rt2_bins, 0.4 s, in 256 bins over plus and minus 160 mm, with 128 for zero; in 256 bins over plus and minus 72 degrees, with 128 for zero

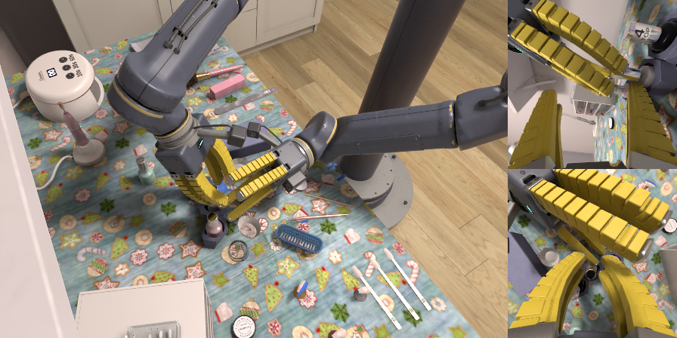R 739 -75 79, -14 37 -92, 94 35 0, 25. L 758 -43 98, 97 -23 1, -5 -26 -97, 105. Camera 976 173 646, -45 -33 -83, -61 79 2

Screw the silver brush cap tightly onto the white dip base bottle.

0 126 127 126 128 128 143 230 128 128 128 128 128 128 3
